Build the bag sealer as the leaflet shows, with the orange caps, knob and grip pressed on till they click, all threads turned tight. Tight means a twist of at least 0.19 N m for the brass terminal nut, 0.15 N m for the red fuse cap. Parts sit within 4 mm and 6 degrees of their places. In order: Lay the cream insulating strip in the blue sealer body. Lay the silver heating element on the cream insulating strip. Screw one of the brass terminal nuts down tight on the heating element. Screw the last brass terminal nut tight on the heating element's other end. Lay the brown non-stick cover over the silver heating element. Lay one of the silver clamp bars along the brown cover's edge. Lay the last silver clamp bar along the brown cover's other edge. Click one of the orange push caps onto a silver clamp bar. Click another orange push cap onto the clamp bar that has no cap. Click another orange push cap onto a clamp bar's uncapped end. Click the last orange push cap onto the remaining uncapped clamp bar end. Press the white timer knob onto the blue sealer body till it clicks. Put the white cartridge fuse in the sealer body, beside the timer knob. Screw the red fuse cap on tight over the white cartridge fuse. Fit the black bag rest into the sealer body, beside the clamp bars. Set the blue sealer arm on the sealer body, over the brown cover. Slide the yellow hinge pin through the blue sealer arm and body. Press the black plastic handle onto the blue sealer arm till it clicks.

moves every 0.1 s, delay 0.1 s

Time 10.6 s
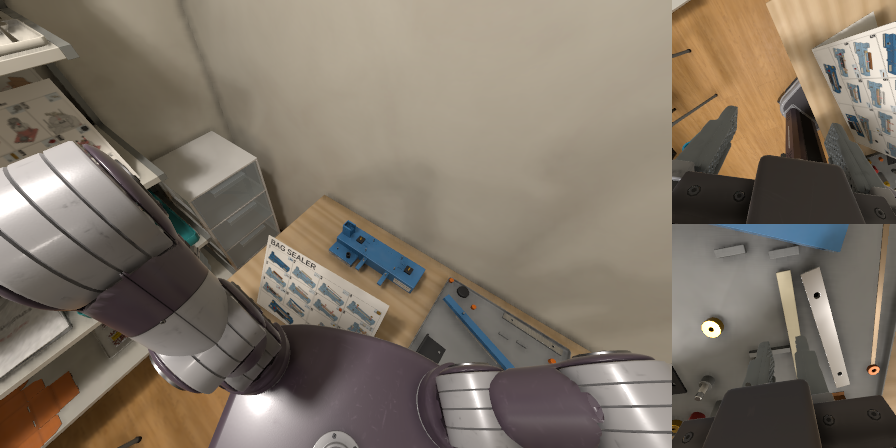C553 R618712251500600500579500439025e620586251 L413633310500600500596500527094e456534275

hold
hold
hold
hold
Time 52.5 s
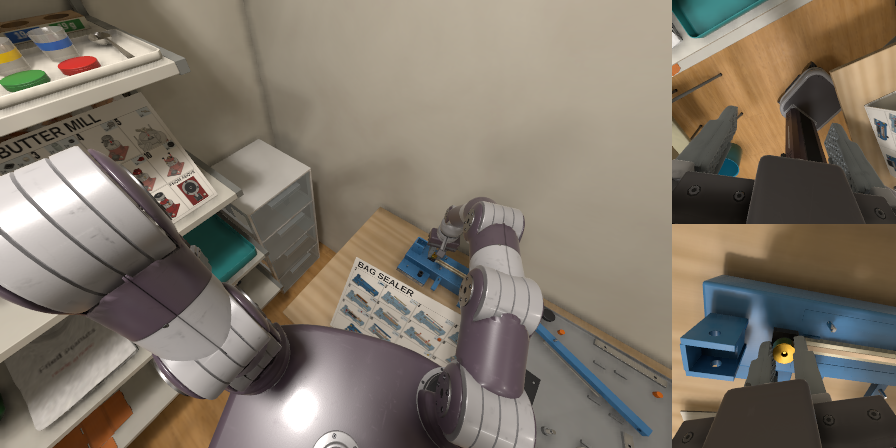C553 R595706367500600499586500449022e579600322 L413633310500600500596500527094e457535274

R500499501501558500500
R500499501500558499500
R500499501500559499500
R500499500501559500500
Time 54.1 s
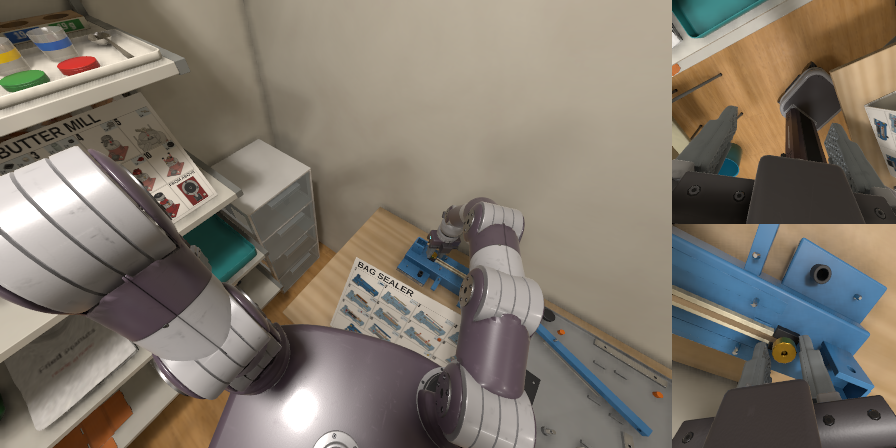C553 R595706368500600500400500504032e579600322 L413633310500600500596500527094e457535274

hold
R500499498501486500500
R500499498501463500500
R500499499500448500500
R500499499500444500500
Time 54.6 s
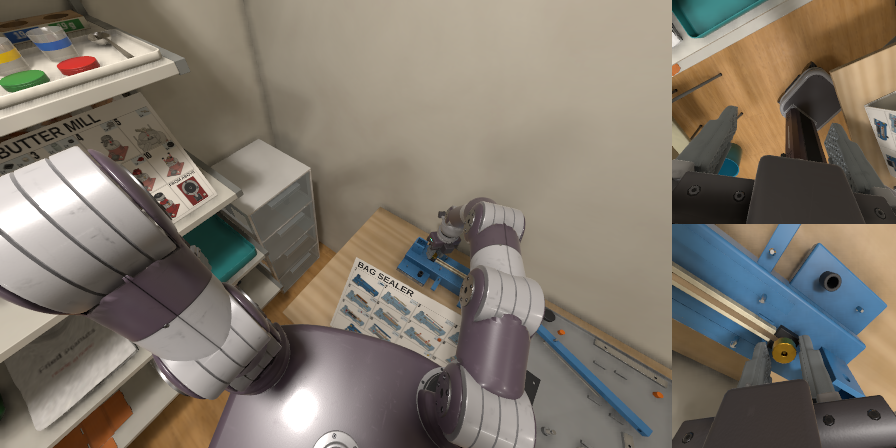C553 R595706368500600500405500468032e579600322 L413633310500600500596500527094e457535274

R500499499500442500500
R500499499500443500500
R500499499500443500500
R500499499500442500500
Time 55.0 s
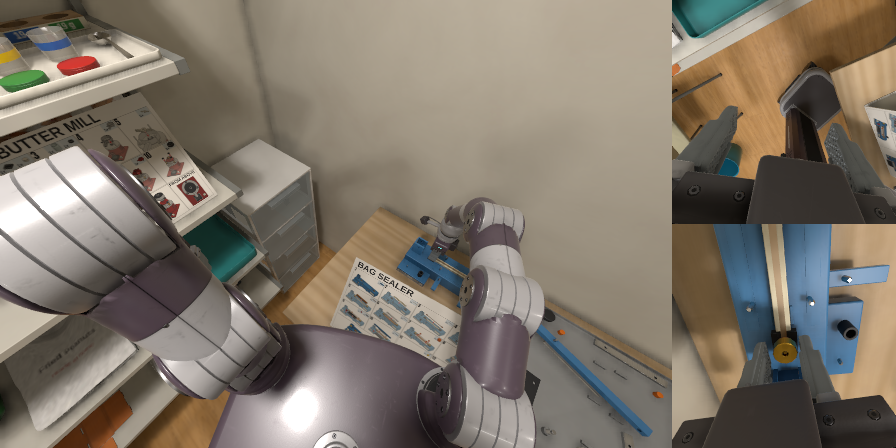C553 R595706368500600500463500407032e579600322 L413633310500600500596500527094e457535274

R500499499500442500500
R500499499500442500500
R500499499500443500500
R500499499500442500500
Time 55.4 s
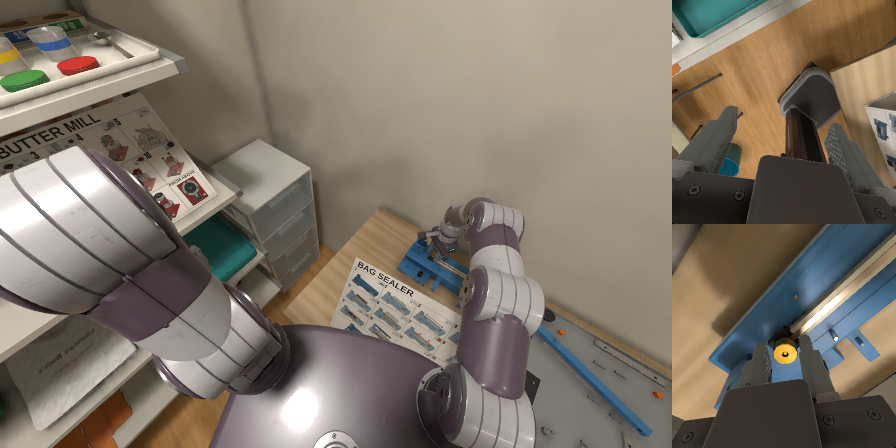C553 R595706368500600500548500412032e579600322 L413633310500600500596500527094e457535274

R500499499500443501500
R500499500500442500500
R500499500500442500500
R500499499500442500500
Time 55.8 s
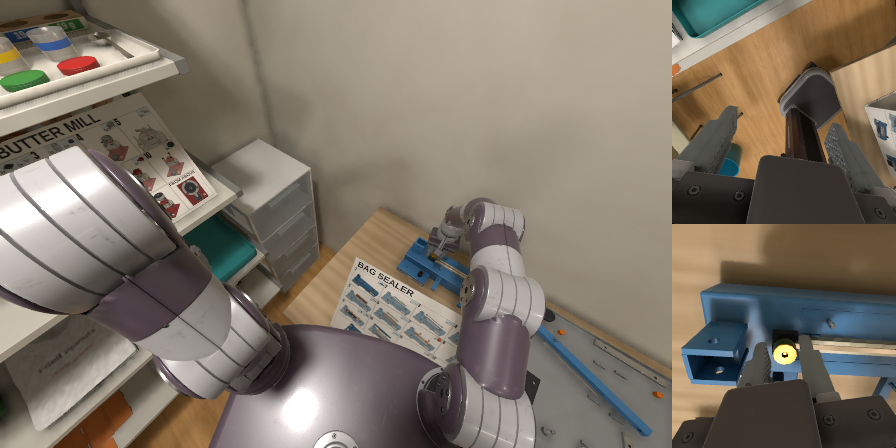C553 R595706368500600500598500480032e579600322 L413633310500600500596500527094e457535274

R500500499500443500500
R500500499500442500500
R500499499500443500500
R500499499500443500500
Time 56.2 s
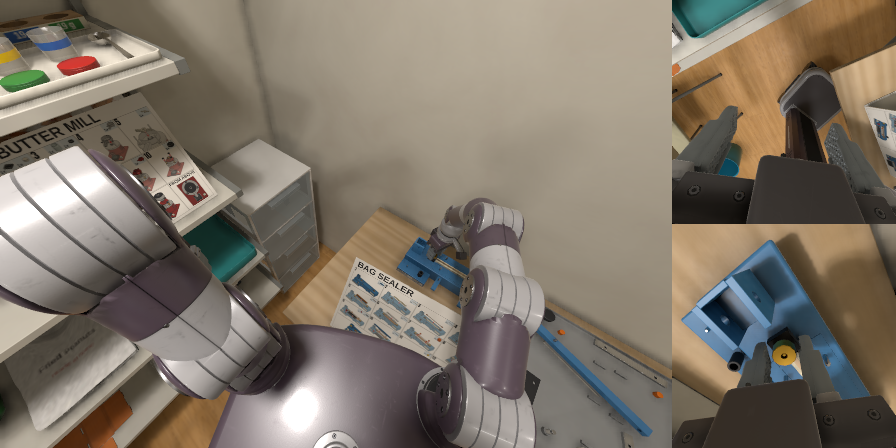C553 R595706368500600500578500563032e579600322 L413633310500600500596500527094e457535274

R500499499500443500500
R500499499501443500500
R500499499501442500500
R500499499500443500500
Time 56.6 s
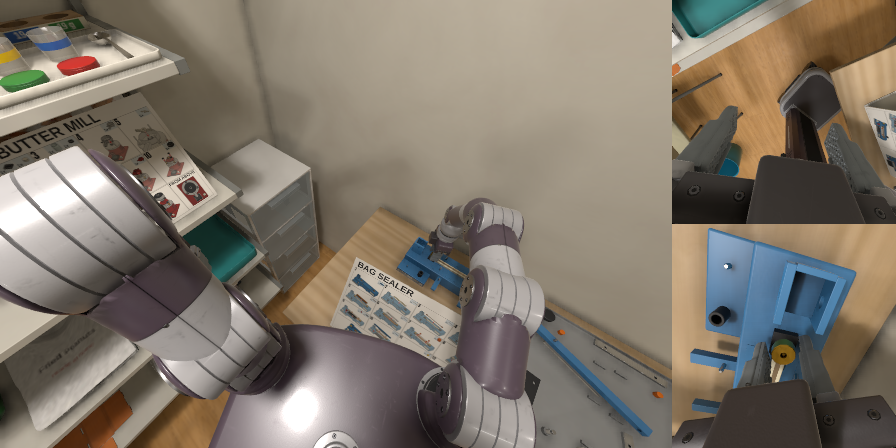C553 R595706368500600500502500600032e579600321 L413633310500600500596500527094e457535274

R500499499500448500500
R500499499500457500500
R500499499500471500500
R500499499501488500500
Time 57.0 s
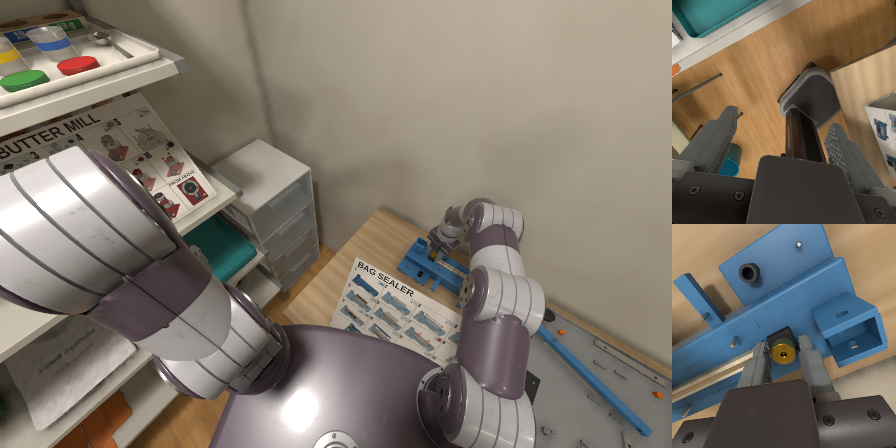C553 R595706368500600500436500577032e579600321 L413633310500600500596500527094e457535274

R500499499501497500500
R500499499
hold
R500499499500501500468
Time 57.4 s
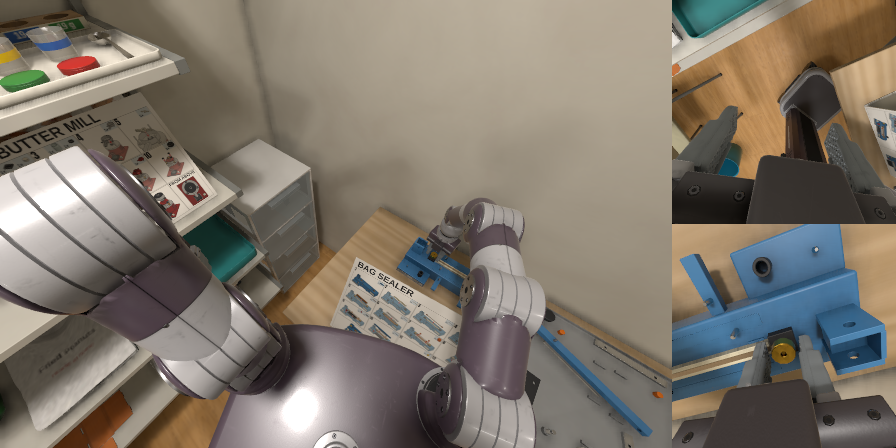C553 R595706368500600500431500573032e579600321 L413633310500600500596500527094e457535274

hold
hold
hold
R499499500500513500500
R499499500500536500500
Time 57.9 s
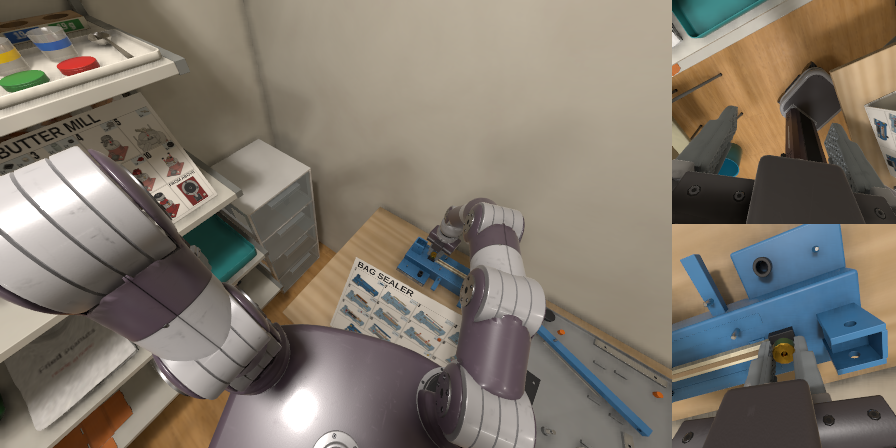C553 R595706368500600500433500575022e578600321 L413633310500600500596500527094e457535274

R499499500500552500500
R499499500500557500500
R499499500500558500500
R499499500500558500500
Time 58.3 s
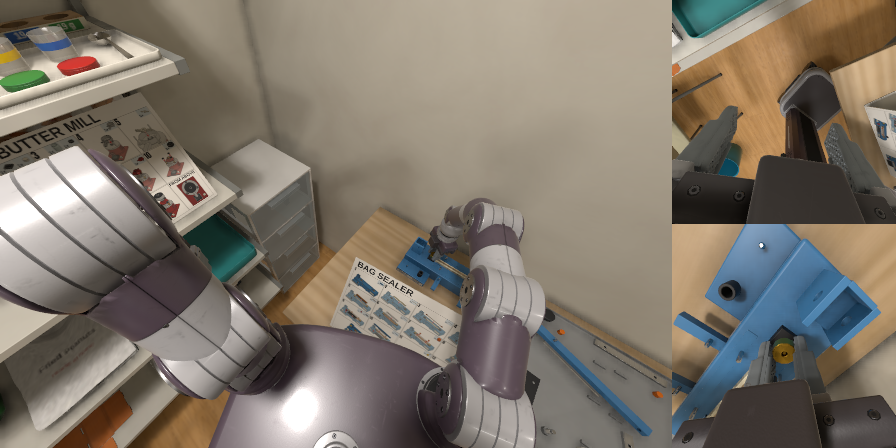C553 R595706368500600500503500600022e578600322 L413633310500600500596500527094e457535274

R499499500500559500500
R499499500500559500500
R499499500500558500500
R499499500500558500500
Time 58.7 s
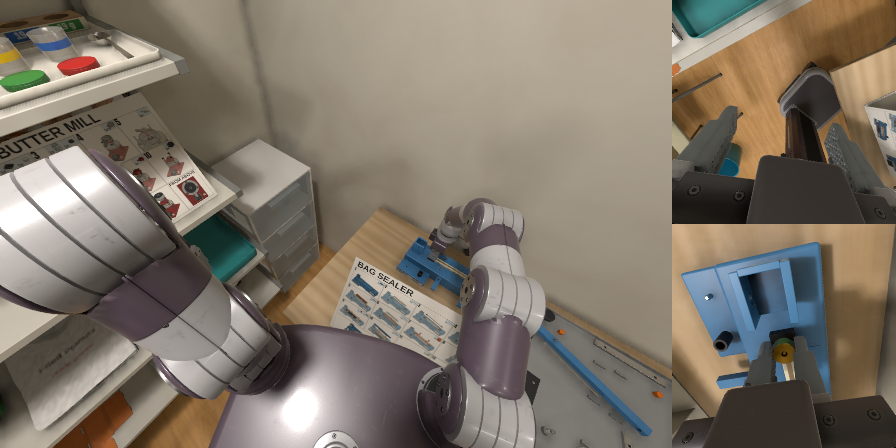C553 R595706367500600500579500562022e578600322 L413633310500600500596500527094e457535274

R500499501500558500500e501498503 Le500501500
R500499501500558500500
R500499501500558500500
R500499501501558500500
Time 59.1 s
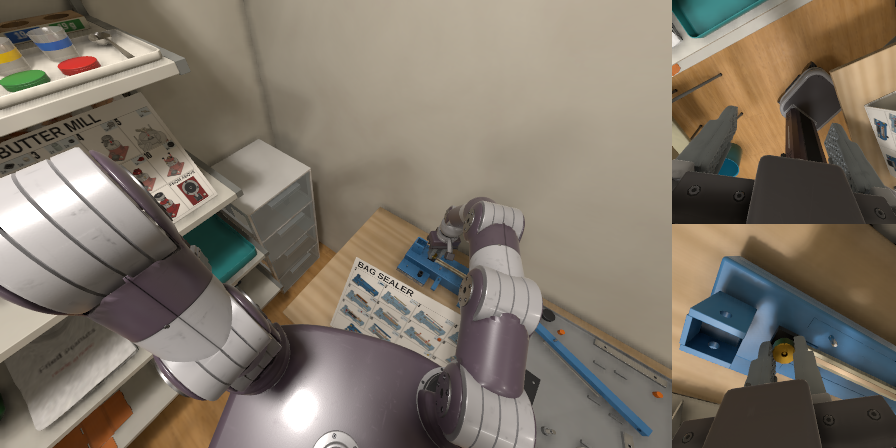C553 R595706367500600499598500480022e579600322 L413633310500600500596500527094e457535274

R500499501501559500500
R500499501501558500500
R500499501500558499500
R500499500500558499500
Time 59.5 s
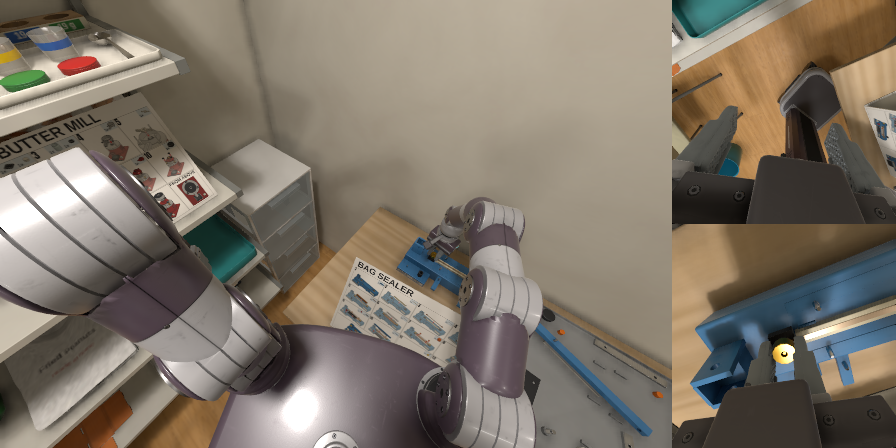C553 R595706367500600500547500412022e579600322 L413633310500600500596500527094e457535274

R500499500501557500500
R500499500501558500500
R500499500500557499500
R500499500500557499500
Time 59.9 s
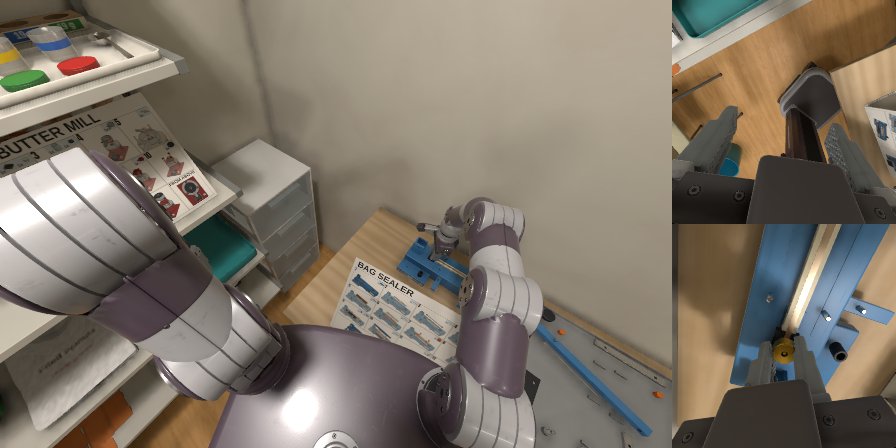C553 R594706367500600500462500407022e579600322 L413633310500600500596500527094e457535274

R500499500500558500500
R500499500501558500500
R500499500500552500500
R500499500500543500500
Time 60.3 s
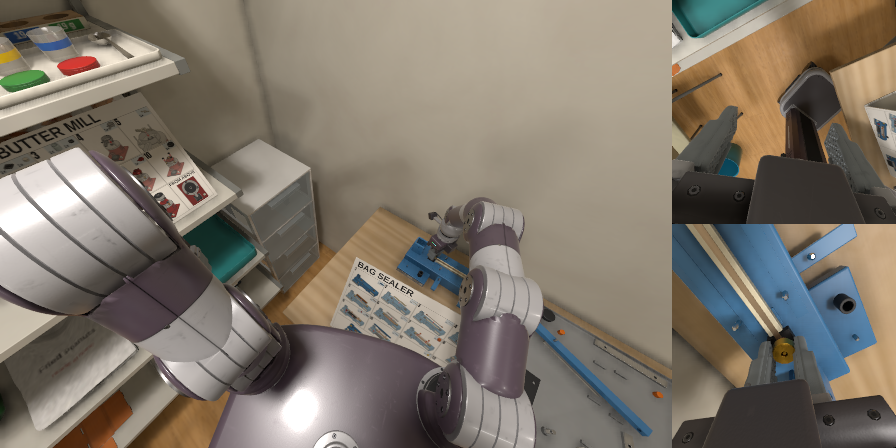C553 R595706368500600500405500469022e579600322 L413633310500600500596500527094e457535274

R500499500500529499500
R500499500500513499500
R500499500501503500510
hold
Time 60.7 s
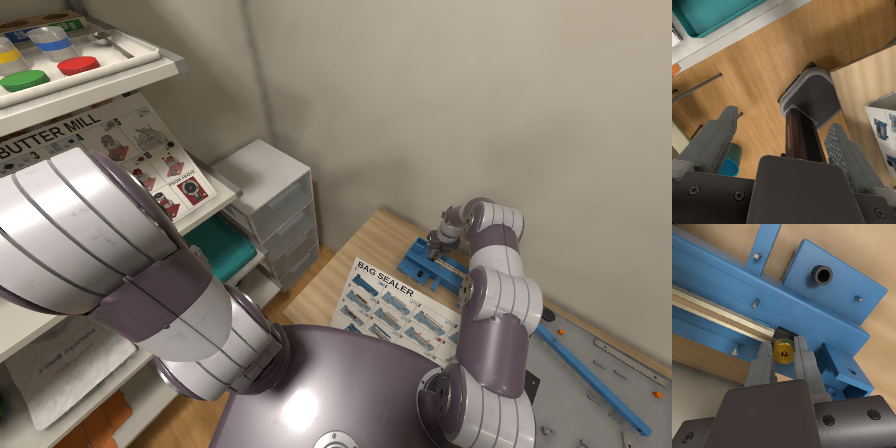C553 R595707368500600500400500504022e579600322 L413633310500600500596500527094e457535274

hold
hold
R500499498500486500500
R500499498500463500500
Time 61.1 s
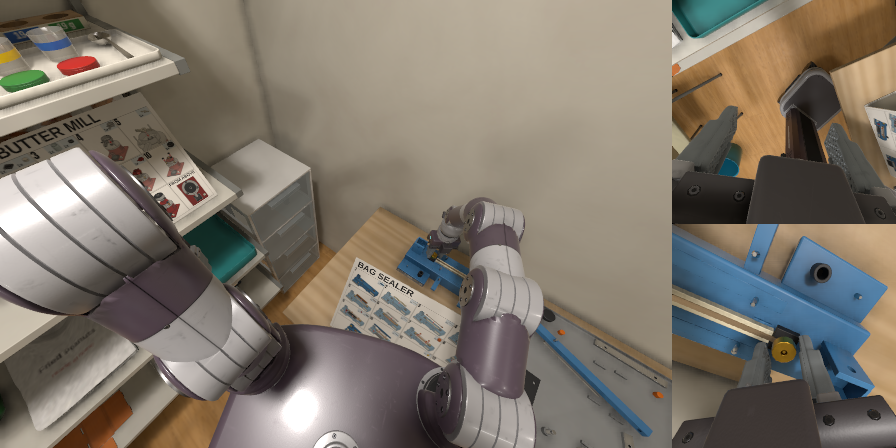C553 R595706368500600500400500501032e579600322 L413633310500600500596500527094e457535273

R500499499500448500500
R500499499500444500500
R500500499500443500500
R500500499500442500500
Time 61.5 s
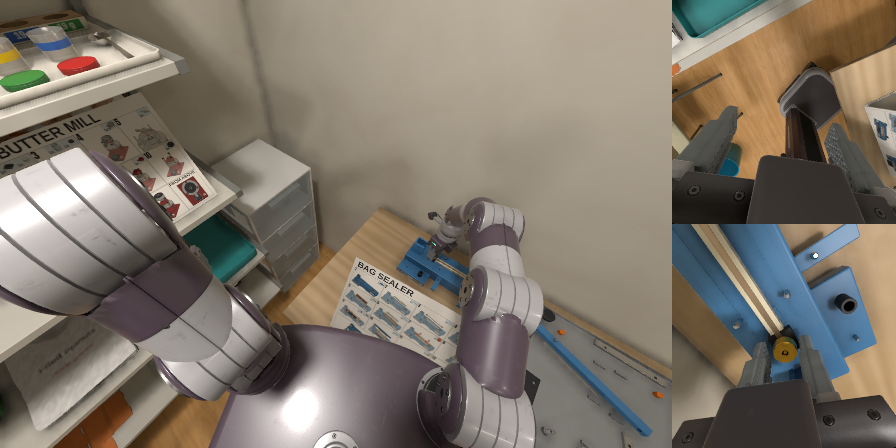C553 R595706368500600500427500431032e579600322 L413633310500600500596500527094e457535273

R500499499500442500500
R500498499500443500500
R500499499500443500500
R500499499500443500500
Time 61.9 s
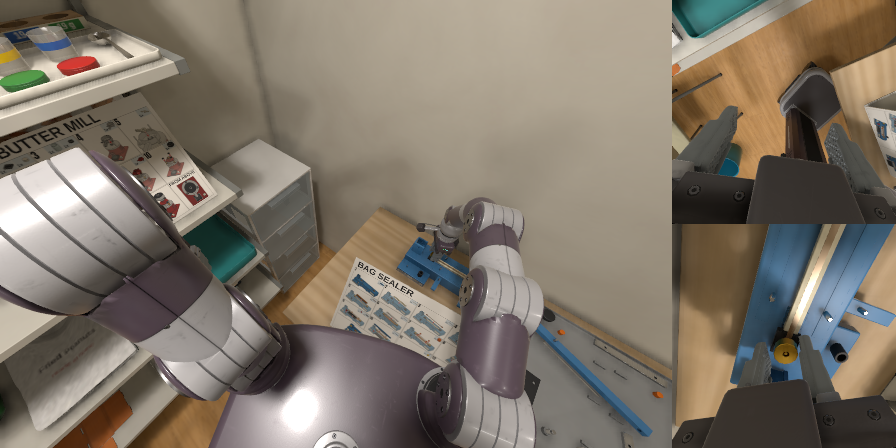C553 R595706368500600500506500400032e579600322 L413633310500600500596500527094e457535273

R500499499500442501500
R500499499500442501500
R500499499500442500500
R500499499500443500500
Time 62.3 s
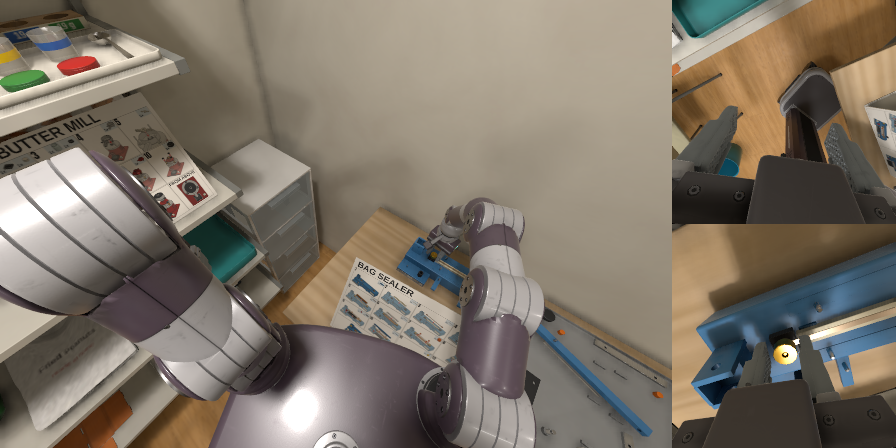C553 R595706368500600500581500441032e579600322 L413633310500600500596500527094e457535273

R500499499500443500500
R500499499500442500500
R500499499500443500500
R500500499500442500500
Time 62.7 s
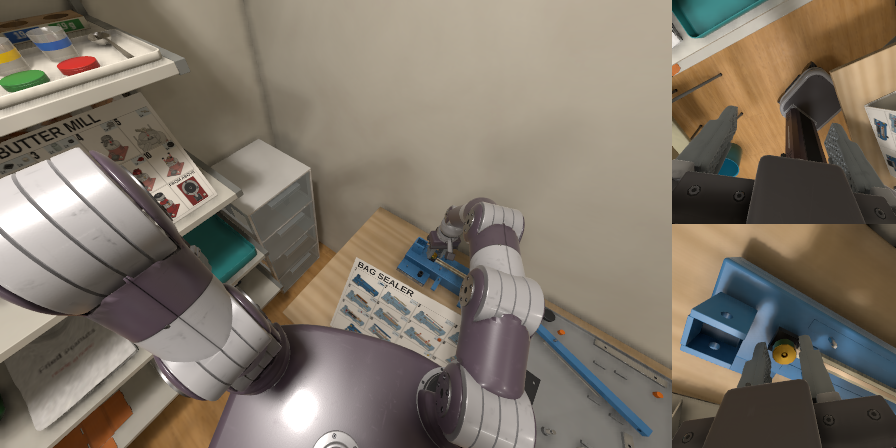C553 R595706368500600500597500524032e579600322 L413633310500600500596500527094e457535273

R500499499501443500500
R500499499501442500500
R500499499500443500500
R500499500500443500500
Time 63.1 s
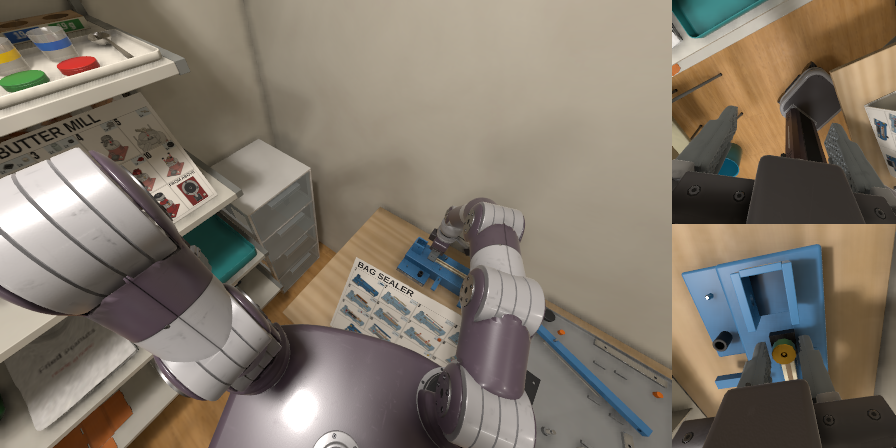C553 R595706367500600500544500590032e579600322 L413633310500600500596500527094e457535273

R500499500500443500500
R500499499500443500500
R500499499500448500500
R500499499501458500500
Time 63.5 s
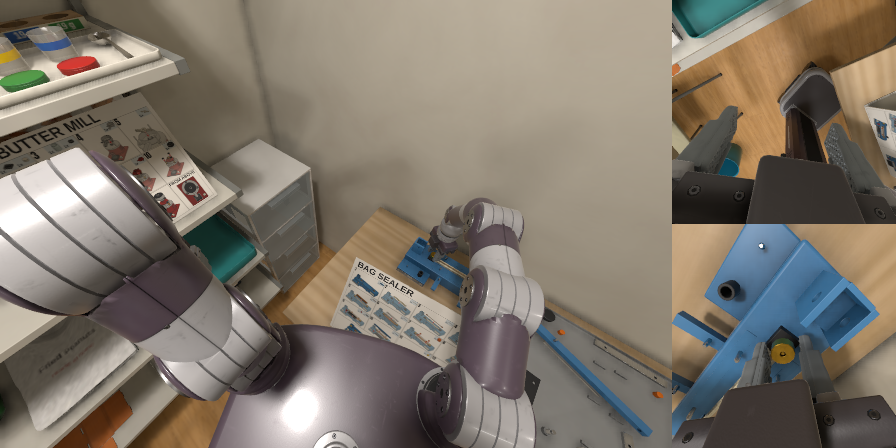C553 R595706368500600500461500592032e579600322 L413633310500600500596500527094e457535273

R500500499501471500500
R500499499500487500500
hold
R500499499
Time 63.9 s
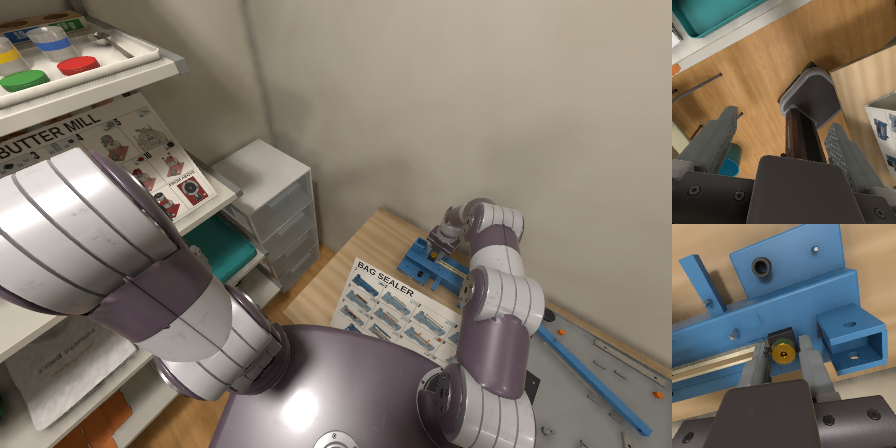C553 R595706368500600500431500573032e579600322 L413633310500600500596500527094e457535273

hold
hold
R500499499500500500468
hold
hold
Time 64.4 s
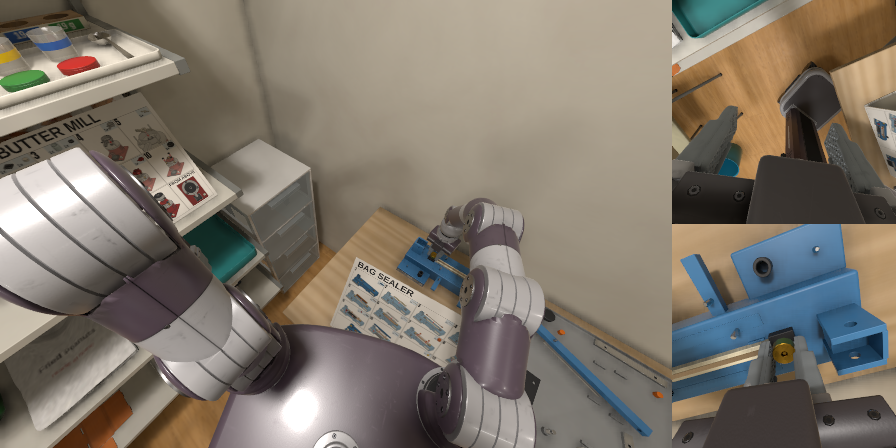C553 R595706368500600500431500573022e579600322 L413633310500600500596500527094e457535274

hold
R500499500500504500500
R500499500500524500500
R499499500500546500500
R499499500500556500500
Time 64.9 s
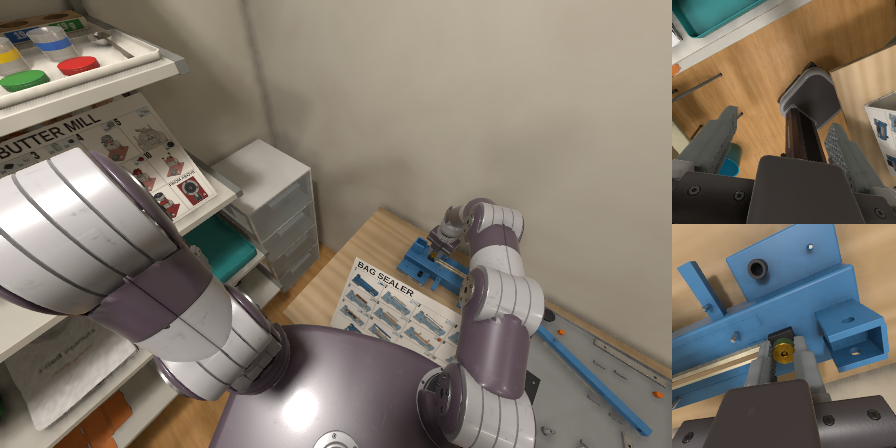C553 R595706368500600500452500588022e579600322 L413633310500600500596500527094e457535274

R499499500500557500500
R499499500500558500500
R499499500500558500500
R499499500500558500500
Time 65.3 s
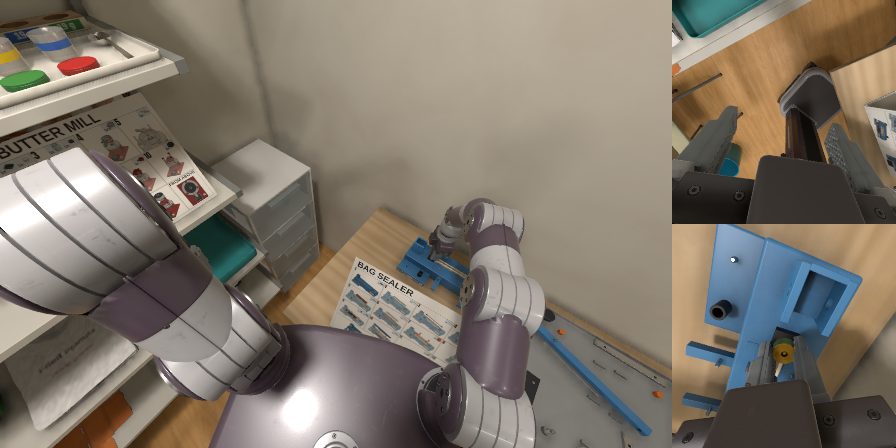C553 R595707368500600500535500594022e579600322 L413633310500600500596500527094e457535274

R499499500500558500500
R499499500500558500500
R500499501500559500500
R500499501500558500500
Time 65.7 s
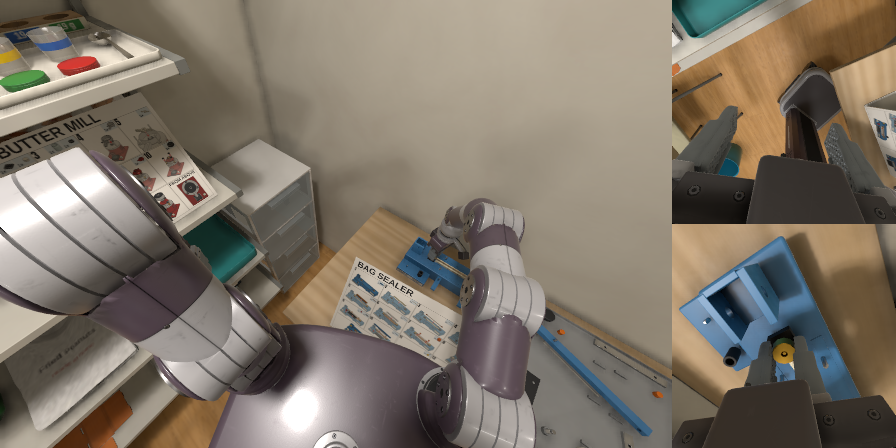C553 R595707367500600500594500533022e579600322 L413633310500600500596500527094e457535274

R500499501500558500500
R500499501500557500500
R500499501500558500500
R500499501500559500500
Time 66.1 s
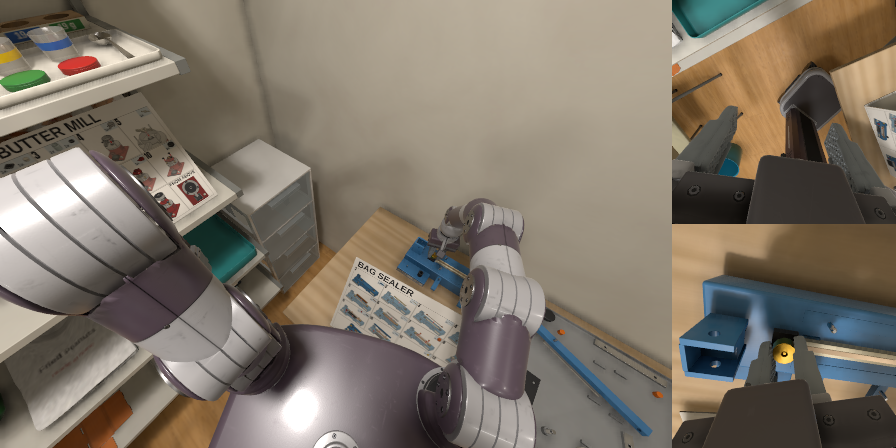C553 R595707367500600500586500450022e579600322 L413633310500600500596500527094e457535274

R500499501500559500500
R500499501500558499500
R500499500500558499500
R500499500500558499500
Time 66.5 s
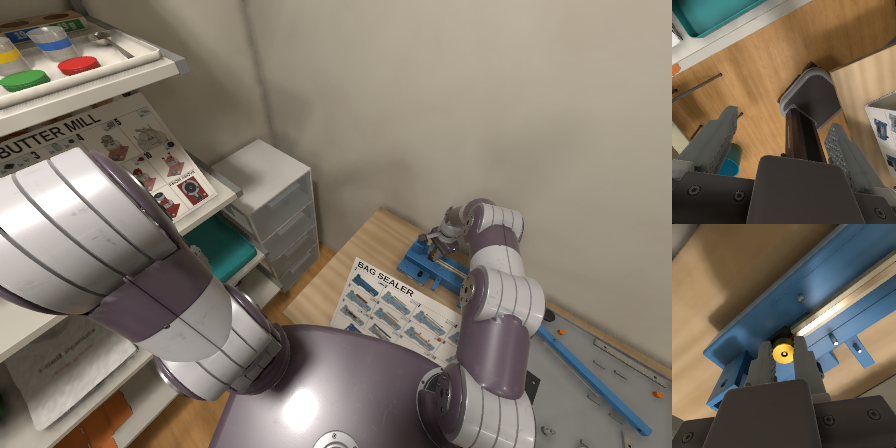C553 R594707368500600500517500401022e579600322 L413633310500600500596500527094e457535274

R500499500501557500500
R500499500501548500500
R500499500500538500500
R500499500500521500500
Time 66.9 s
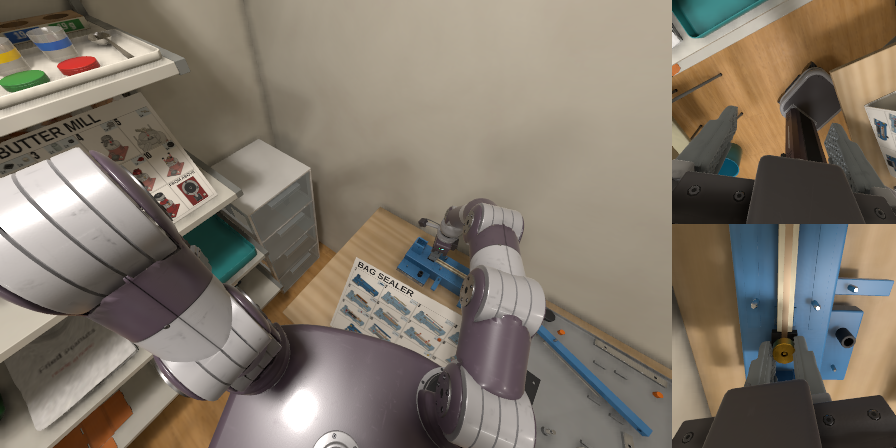C553 R594707368500600500444500417022e579600322 L413633310500600500596500527094e457535274

R500499500500508500500
hold
hold
R501499500501501500510
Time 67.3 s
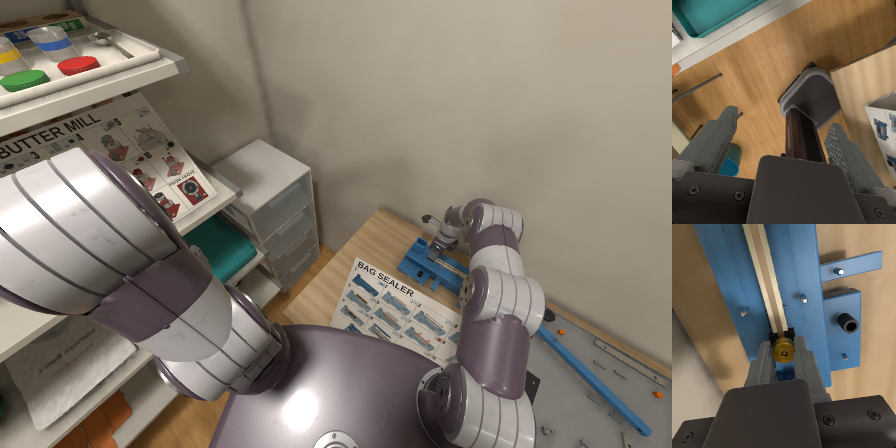C553 R594707368500600500434500424022e579601322 L413633310500600500596500527094e457535274

R501499499501501500509
hold
hold
R500496499
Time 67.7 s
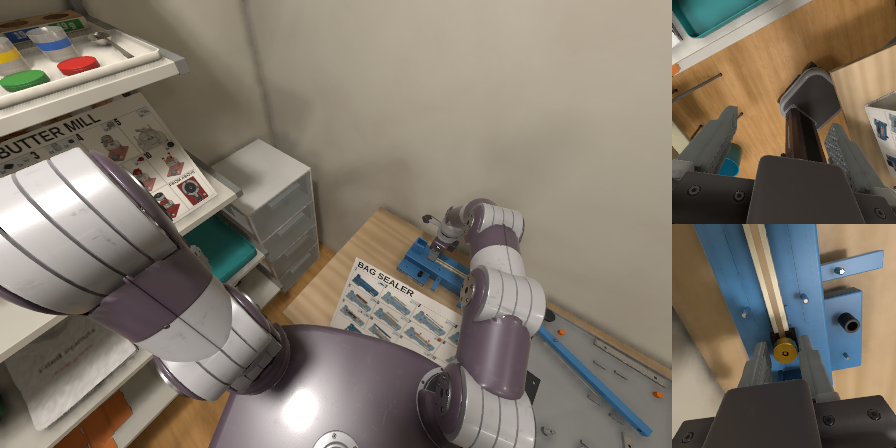C553 R595707368500600500434500425031e579600321 L413633310500600500596500527094e457535273

R500483499
R503471495500498500500e501473497 Le500501500
R519474480500492500503
R537484464499485500500
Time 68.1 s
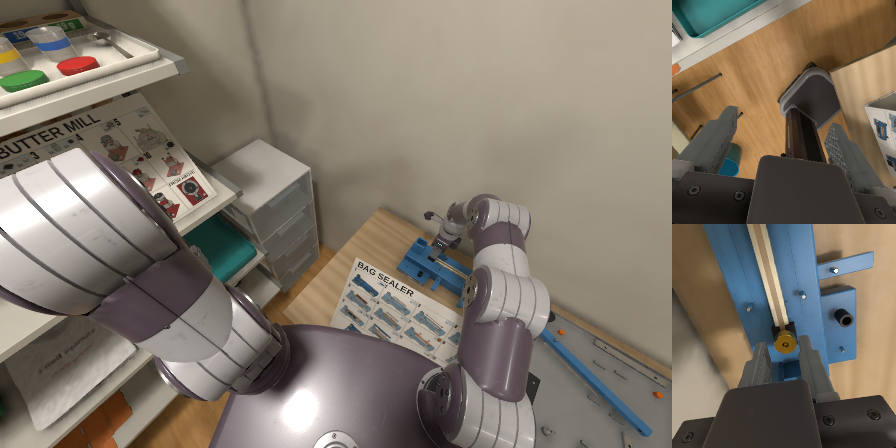C553 R596699366500600501436501423031e581591319 L413633310500600500596500527094e457536273

R545495455499481500500
R547501452500479500500
R545504451500477500500
R543506448499474499500
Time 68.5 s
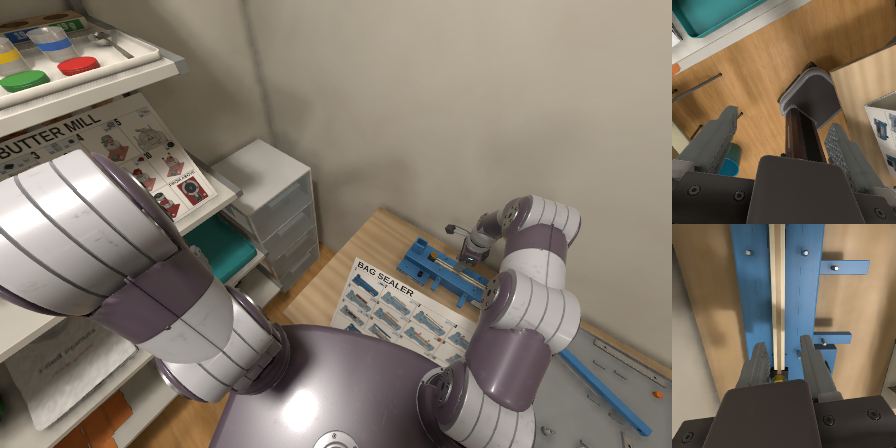C553 R615697347500600501460501408034e594585309 L413633310500600500596500527094e457536274

R538507446499471499500
R534506446499469499500
R529506444499468500500
R523506445499468500500
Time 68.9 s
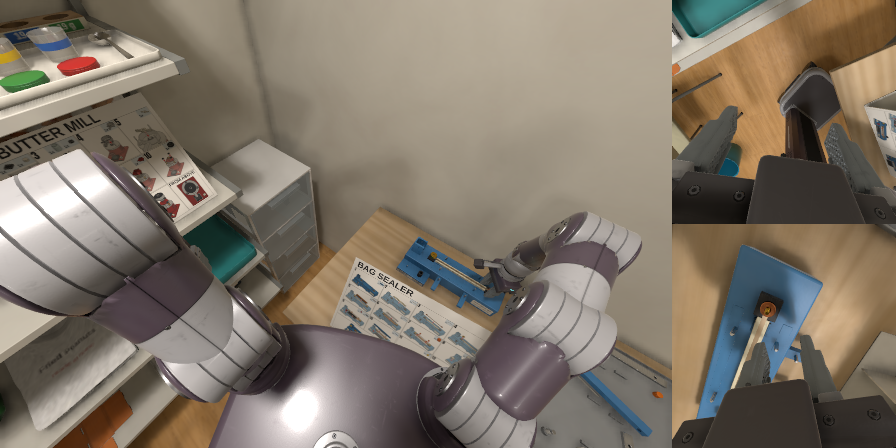C553 R631700325500600501503501400034e606584297 L413633310500600500596500527094e457536274

R516507444499467499500
R510507444500467499500
R503506442499467500500
R497506442499467499500
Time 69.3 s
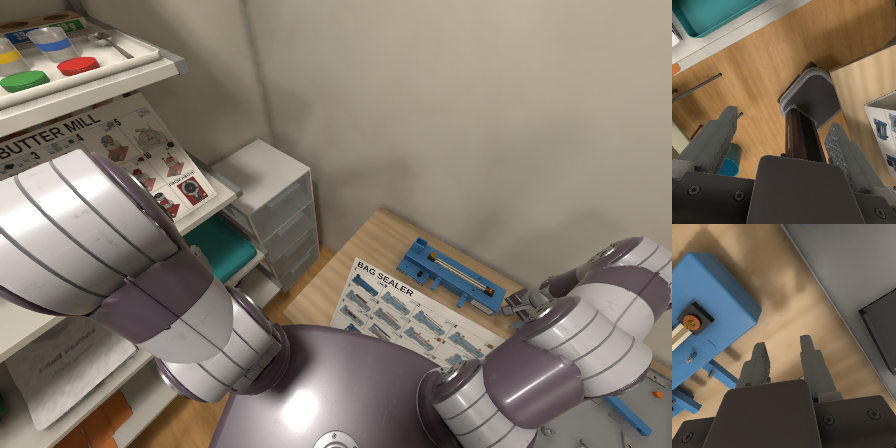C553 R638703301500600501550501414034e614583283 L413633310500600500596500527094e457536274

R490507441499467499500
R484507439499471500500
R478506439
R473507439499501500500e512500459 Le500501500
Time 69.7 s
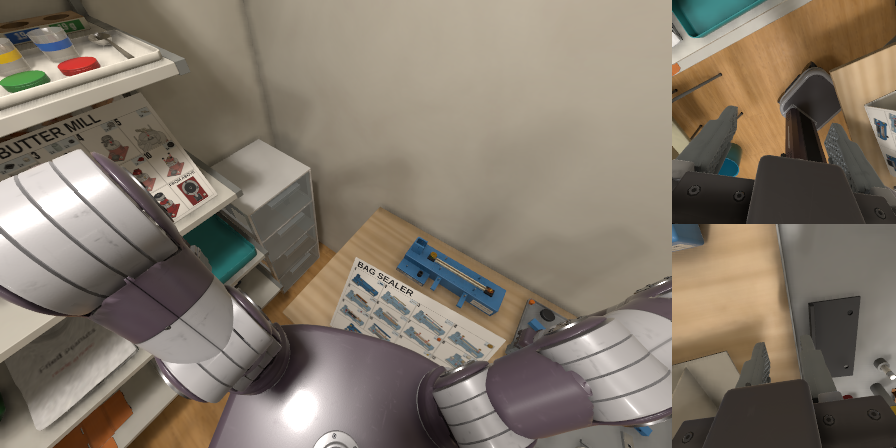C553 R633707275500600501582500443034e618582267 L413633310500600500596500527094e457536274

R471507441499511500500
R469508444500513500500
R467509445500505500500
R468510450499494500500
